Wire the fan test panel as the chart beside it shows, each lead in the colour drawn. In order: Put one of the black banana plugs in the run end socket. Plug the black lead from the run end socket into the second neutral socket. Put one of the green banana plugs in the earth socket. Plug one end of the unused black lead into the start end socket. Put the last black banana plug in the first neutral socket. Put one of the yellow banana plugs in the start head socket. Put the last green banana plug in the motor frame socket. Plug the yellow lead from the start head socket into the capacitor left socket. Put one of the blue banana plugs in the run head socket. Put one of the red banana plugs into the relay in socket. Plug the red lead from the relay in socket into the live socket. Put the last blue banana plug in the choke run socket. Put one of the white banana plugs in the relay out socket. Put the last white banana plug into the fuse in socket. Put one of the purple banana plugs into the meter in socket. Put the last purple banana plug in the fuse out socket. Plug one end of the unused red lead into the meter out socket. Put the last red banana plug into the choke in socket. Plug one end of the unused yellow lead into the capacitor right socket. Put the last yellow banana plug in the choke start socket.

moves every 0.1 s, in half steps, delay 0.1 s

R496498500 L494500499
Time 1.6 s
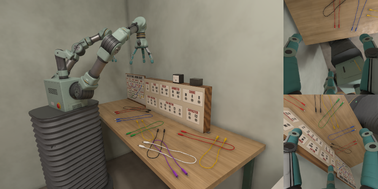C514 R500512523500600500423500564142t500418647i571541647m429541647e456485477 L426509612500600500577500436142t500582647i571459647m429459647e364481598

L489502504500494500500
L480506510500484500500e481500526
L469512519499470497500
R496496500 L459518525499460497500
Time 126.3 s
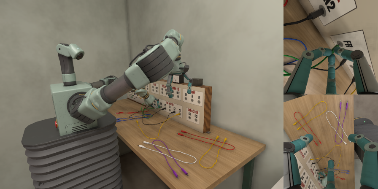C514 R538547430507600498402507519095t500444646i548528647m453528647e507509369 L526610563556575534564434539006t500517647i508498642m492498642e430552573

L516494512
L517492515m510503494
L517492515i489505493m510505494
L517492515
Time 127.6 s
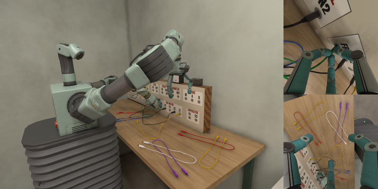C514 R538548430506600498402507519095t500444646i548528647m453528647e507509369 L528610565556575534564434539007t500517647i508498642m491497642e431552572

hold
hold
hold
R488506516499490497500t500508500i494496500m507496500 Lt500508500i516487506m485487506
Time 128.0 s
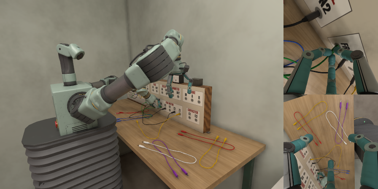C514 R538547430507600498402507519095t500444646i548528647m453528647e507509369 L528610564556575535564434539007t500517647i508498641m491499642e431552572

R478516534499478493500t500511500i490494500m510494500 L494494499t500517500i527480506m474480506
R466530555498466490500t500511500m510494500 L490492498t500524499i539473503m462473503
R456538570500460487500t500511500i490494500m510494500 L485490495t500526499i529483500m472483500
R450544583501456487500t500511500i490494500m510494500 L476480489496494503500t500523500i519490499m481490499
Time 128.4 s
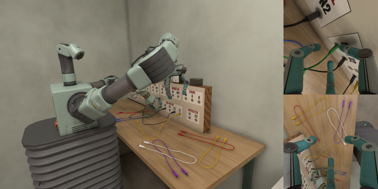C514 R535551436510599499401511507074t500455647i539523647m462522647e509510371 L527609564556575535564434539064t500536646i536478647m464478647e430551572

R444548591502454486500t500512500i489494500m511494500 L466466482494490508500t500521500i508497500
R442552594504454486500t500512500i489494500m511494500 L450450470491484514500t500519500m494498500
R440554595505452485500t500512500i489493500m511494500 L434442458488480516500t500514499m497499500
R440554595504452486500t500512500i489493500m511493500 L413438446488476516500t500503500m500501500
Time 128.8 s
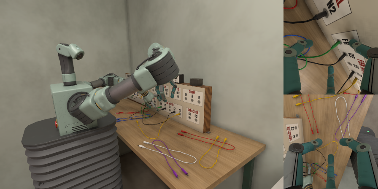C514 R527559451518598503404518481045t500470647i527516647m474515647e513513378 L521604561551579535565438545099t500559646i548472647m451472646e430547573

R440554595507452486500t500507500i494496499m505497499 L400438440485474517500t500496501m501501500
R440554595506454487500t500509496i487493494m512493494 L390438442485474517500t500494501
R440554595509454486500t500503500i496498500m504498500 L385436453485476517500t500495500m501500500
R442554596508454488500t500507497i490495496m510494496 L384430474483476517500
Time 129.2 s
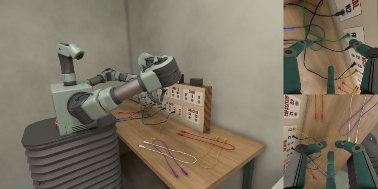C514 R518568467524596511414527457019t500482645i515509644m485509644e518518390 L505594552538586535562448558097t500557647i548472647m451472646e427537573

R442554594510454489500t500517492i480488487m520488487 L386422497483476517500t500499500
R442554594511452490500t500500501i499500500m500500501 L391416520483474517500
R442556594511452490500t500506498i492495496m508495496 L396412537482474516500
R442554594513452491500t500491505i509506506m491506506 L401410551482474514500
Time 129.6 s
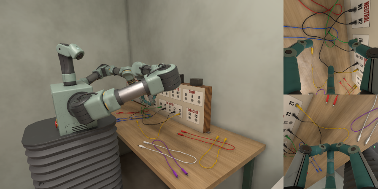C514 R509578483526594523430534437003t500488643i508504642m493503642e522525404 L486582551526591532558459571096t500556647i548472647m452472646e417528576

R442554594513454491500t500495503 L407410558481476513500
R442554594513454491500t500494503 L408408560481476513500
R443554593515454492500 L409410561481476513500
R445556594515454492500 L409408561481476511500
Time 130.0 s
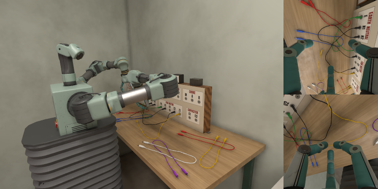C514 R500587499523591535451542424017t500483646i514508646m486508646e524537418 L471568561515596524549471582096t500556647i548472647m452472646e402521579

R446556592516454494500 L412410560481476511500
R447558590516452494500 L419418555480476510500
R448562588517452497500 L430430546481476509500
R453570582517454497500 L445444536481478507500
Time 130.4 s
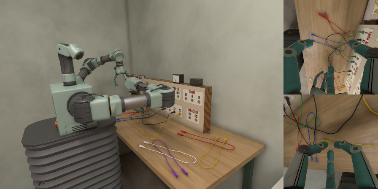C514 R491597515515587548474550417018t500483646i515508647m485508647e523552430 L457554571507599515539484591096t500556647i548472647m452472646e388515579

R460580572517454497500e475632526 L459458525486480507500
R473584549516454499500e476632500 L475474515491488505500
R483582527516454499500
R494568508515458501500 L496492498
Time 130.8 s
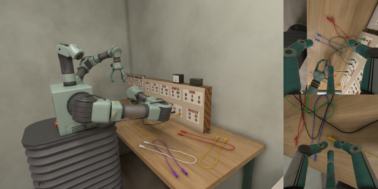C514 R484610527502582557496557418018t500483646i515508647m485508647e519572435 L450548576503600507530493595096t500556647i548472647m452472646e382512578

R500552500515464501500 L498496495500498500500
R499532497511476501500 L499496497
R499514497
L498498499500500500500
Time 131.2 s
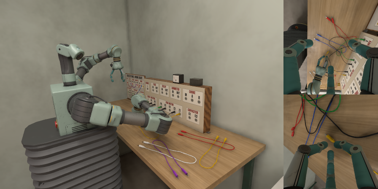C514 R484618528490578562511563423018t500483646i515508647m485508647e517585429 L450548576502600507529493595096t500556647i548472647m452472646e382512578

L499498497
hold
hold
hold
hold
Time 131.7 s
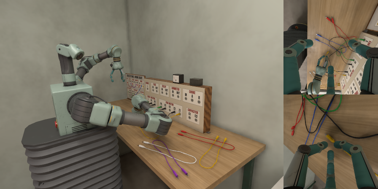C514 R484619528490578562512563423018t500483646i515508647m485508647e517586428 L450548576502600506529493595096t500556647i548472647m452472646e382512578

R501498494 L501496494
hold
hold
hold
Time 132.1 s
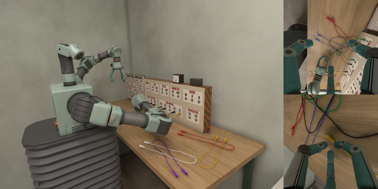C514 R484619528490578562512563423018t500483646i515508647m485508647e517586428 L450548575502600506529493595096t500556647i548472647m452472646e382512578

hold
hold
R499510517500498500500
R497524534499496497500
R495534533
